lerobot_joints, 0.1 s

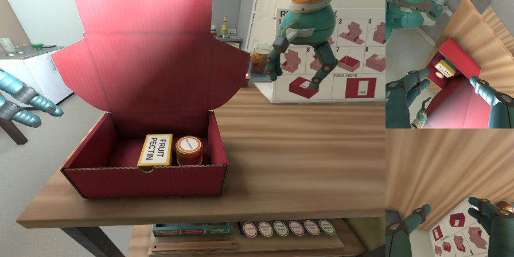R joints 80 55 -71 91 66 -92 19, 548 -276 131, 21 -32 -92, 83 56 0, 71, tips 0 -45 146, 12 43 147, -12 43 147. L joints 43 70 -34 107 -71 71 75, 406 197 144, -3 -64 -77, 78 47 -42, 76, tips 0 47 146, 12 -46 146, -12 -47 146. Torso joints 486. Base. Head -4 37. Camera 195 -6 257, 80 -6 -60, -7 -100 0
{"right_j1.pos": 79.6, "right_j2.pos": 54.9, "right_j3.pos": -70.8, "right_j4.pos": 90.7, "right_j5.pos": 65.6, "right_j6.pos": -92.3, "right_j7.pos": 18.8, "right_grip.pos": 56, "right_thumb_x.pos": 0.0, "right_thumb_y.pos": -44.5, "right_thumb_z.pos": 145.6, "right_index_x.pos": 11.5, "right_index_y.pos": 43.3, "right_index_z.pos": 146.9, "right_middle_x.pos": -11.5, "right_middle_y.pos": 43.2, "right_middle_z.pos": 146.8, "left_j1.pos": 42.9, "left_j2.pos": 69.6, "left_j3.pos": -34.3, "left_j4.pos": 107.4, "left_j5.pos": -71.0, "left_j6.pos": 71.2, "left_j7.pos": 74.5, "left_grip.pos": 61, "left_thumb_x.pos": 0.0, "left_thumb_y.pos": 47.4, "left_thumb_z.pos": 145.6, "left_index_x.pos": 11.5, "left_index_y.pos": -45.7, "left_index_z.pos": 146.5, "left_middle_x.pos": -11.5, "left_middle_y.pos": -46.5, "left_middle_z.pos": 146.4, "t1.pos": 486.1, "forward.pos": 0.0, "left.pos": 0.0, "turn_left.pos": 0.0, "pan.pos": -4.0, "tilt.pos": 37.0}

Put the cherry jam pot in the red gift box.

{"right_j1.pos": 82.1, "right_j2.pos": 47.8, "right_j3.pos": -72.8, "right_j4.pos": 77.9, "right_j5.pos": 60.5, "right_j6.pos": -89.0, "right_j7.pos": 10.9, "right_grip.pos": 57, "right_thumb_x.pos": 0.0, "right_thumb_y.pos": -45.1, "right_thumb_z.pos": 145.5, "right_index_x.pos": 11.5, "right_index_y.pos": 43.7, "right_index_z.pos": 146.9, "right_middle_x.pos": -11.5, "right_middle_y.pos": 43.9, "right_middle_z.pos": 146.7, "left_j1.pos": 42.9, "left_j2.pos": 69.6, "left_j3.pos": -34.2, "left_j4.pos": 107.4, "left_j5.pos": -70.9, "left_j6.pos": 71.2, "left_j7.pos": 74.5, "left_grip.pos": 60, "left_thumb_x.pos": 0.0, "left_thumb_y.pos": 47.5, "left_thumb_z.pos": 145.6, "left_index_x.pos": 11.5, "left_index_y.pos": -46.0, "left_index_z.pos": 146.5, "left_middle_x.pos": -11.5, "left_middle_y.pos": -46.2, "left_middle_z.pos": 146.4, "t1.pos": 486.2, "forward.pos": -0.2, "left.pos": 0.2, "turn_left.pos": 0.0, "pan.pos": -4.0, "tilt.pos": 37.0}
